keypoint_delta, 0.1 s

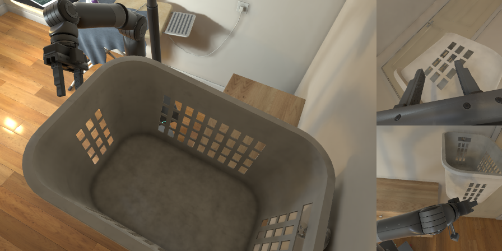R -297 547 465, 17 46 -87, 36 79 49, 56. Camera 2101, 3 83 56, 100 -3 0

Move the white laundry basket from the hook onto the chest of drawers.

R492461502527475498510486490
